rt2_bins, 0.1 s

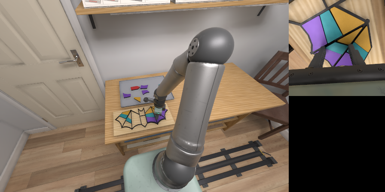R 377 -53 37, 0 0 -100, 92 -39 0, 54. Base. Head -14 50. Camera 7 132 726, 62 -15 -77, -23 -97 0

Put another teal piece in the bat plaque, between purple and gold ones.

0 128 128 128 128 126 128 96 128 128 128 128 128
